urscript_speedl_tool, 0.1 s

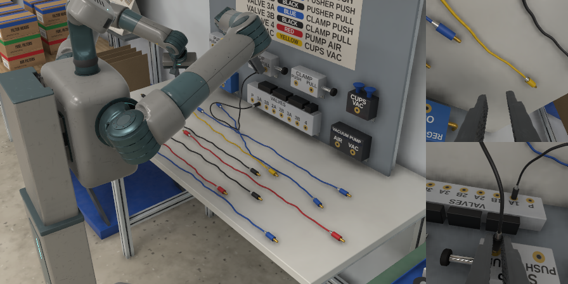R 145 757 1786, 45 83 33, -60 1 80, 14. L -148 867 1961, 4 82 57, -100 0 6, 30. Base. Camera 979, -2 51 86, 100 3 0

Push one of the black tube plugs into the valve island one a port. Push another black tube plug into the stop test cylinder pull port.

speedl(in_tool([-0.033, 0.001, 0.026, 0.00, 0.00, 0.00]), a=5) # right
rq_move(255) # right
speedl(in_tool([0.000, 0.000, 0.000, 0.00, 0.00, 0.00]), a=5) # left
rq_move(196) # left
set_base([0.000, 0.000, 0.00])
